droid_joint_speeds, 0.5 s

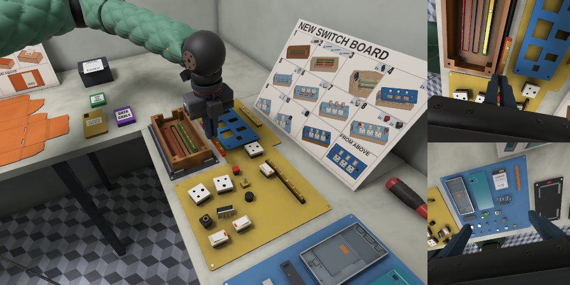R joints 92 60 -83 114 -86 97 -126, 703 -315 234, 0 0 -100, 0 -100 0, 110. L joints 85 54 -92 123 -96 86 -22, 639 208 85, 1 -1 -100, 100 -1 1, 6. Torso joints 616. Base. Camera 459 -242 489, 28 69 -67, 90 -42 -6

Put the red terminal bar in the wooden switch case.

[0.00, 0.00, 0.00, -0.01, 0.00, 0.00, 0.00, 0.00, -0.09, 0.45, 0.00, 0.30, -0.08, -0.05, -0.15, 1.00, 0.000, 0.000, 0.000, 0.000]
